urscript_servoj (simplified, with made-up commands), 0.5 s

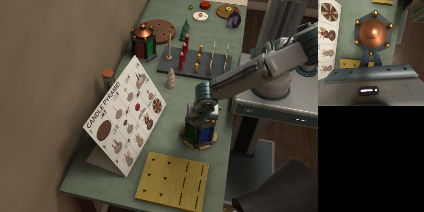R joints -11 43 -61 131 37 42 92, 286 -245 170, -27 -5 -96, -19 98 0, 13. Torso joints 609. Base. Camera 1059 -208 1145, -63 -16 -76, -24 97 0
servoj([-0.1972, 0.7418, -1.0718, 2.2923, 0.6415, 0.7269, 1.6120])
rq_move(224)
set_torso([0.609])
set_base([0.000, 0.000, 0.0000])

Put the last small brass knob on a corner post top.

servoj([-0.1745, 0.7598, -1.0384, 2.2922, 0.6670, 0.7050, 1.6003])
rq_move(255)
set_base([0.000, 0.000, -0.0001])
